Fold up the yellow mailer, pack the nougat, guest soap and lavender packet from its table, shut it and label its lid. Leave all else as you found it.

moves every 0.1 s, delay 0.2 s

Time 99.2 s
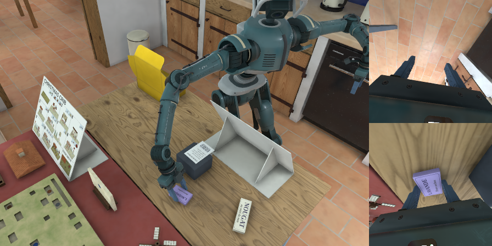C544 R499751407535591476556500583053e494666484 L721715538504600493569502573075e725663618

R500500500500500500490
hold
hold
hold
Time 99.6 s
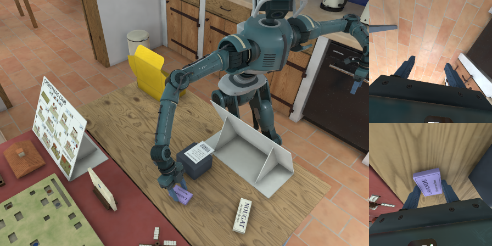C544 R499751407535590476556500583053e493666484 L721715538504600493569502573075e725663618

hold
R501482501
R504463501
R515453503500501500500
R527452505501503500500e485503523
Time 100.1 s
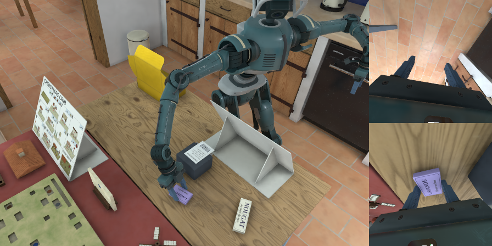C544 R499746407535591476556500583053e490666489 L721715538504600493569502573075e725663618

R535453506500504500500
R540457507500503500500
R543458507500503499500
R544458507501503499500
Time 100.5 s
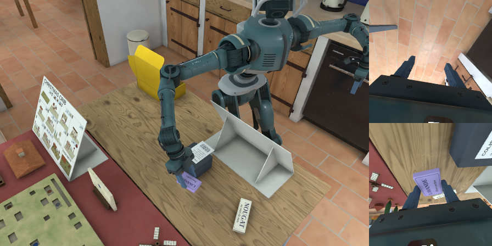C544 R511726409534591474560500580053e485667498 L721715538504600493569502573075e725662618

R544458507500504500500
R544458507500504500500
R544458507501503499500
R543459507501503499500
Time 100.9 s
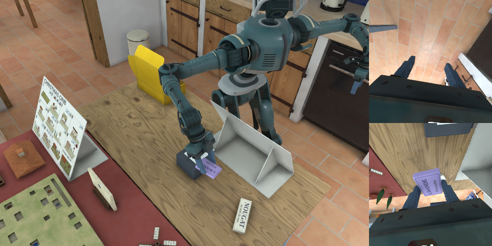C544 R530707412532591472564501577053e486666497 L721715538504600493569502573075e725662618

R544459508500503499500
R545459509500504500500
R547463511500505500500
R549467514500505499500
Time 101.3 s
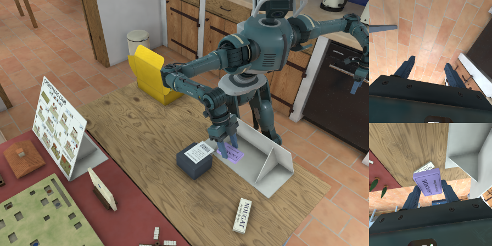C544 R549689416531591471568500573053e490662489 L721715538504600493569502573075e725662618

R550472517500507499500
R551476520500509499500
R552480522500510500500e527477477
R552482523501510500500
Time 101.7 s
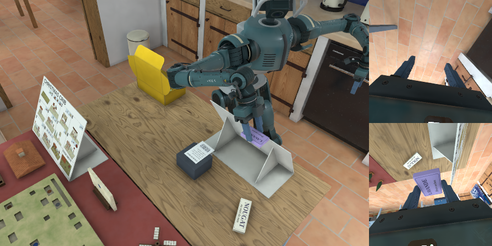C544 R569676423528591468575500566053e499655479 L721715538504600493569502573075e725662618

R548484521501510499500
R541487518500508499500
R524493511500504499500
R509497504
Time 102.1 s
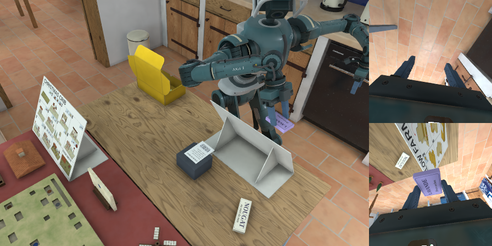C544 R591668432523591465584500554053e512645470 L721715538504600493569502573075e725663618

hold
hold
hold
hold
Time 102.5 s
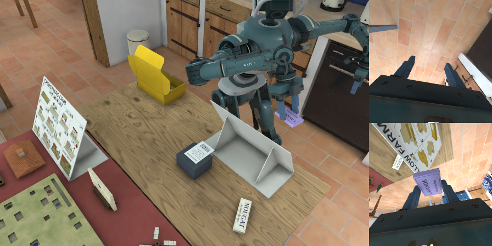C544 R595667434523591464585500553053e514644469 L721715538504600493569502573075e725663618

B500500498
B501501493
B504503486
B507505478
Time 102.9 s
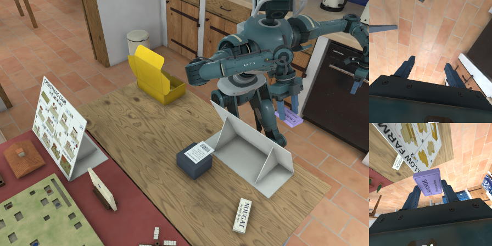C544 R594667434522591464586500552053e513644470 L720715537504600493569502572075e726663617

B509506471
B511507464
B513508457
R500500500 B515509450
